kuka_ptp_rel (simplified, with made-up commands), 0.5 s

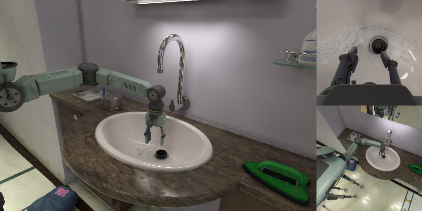R joints -8 94 99 85 85 81 86, 712 -318 760, 1 0 -100, 32 -95 0, 62. Torso joints 617. Base. Camera 66 -848 1269, 73 58 -36, 64 -77 4

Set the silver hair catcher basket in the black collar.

PTP_REL {A1 -15.75, A2 6.57, A3 -5.93, A4 17.16, A5 -4.96, A6 3.24, A7 -1.38}
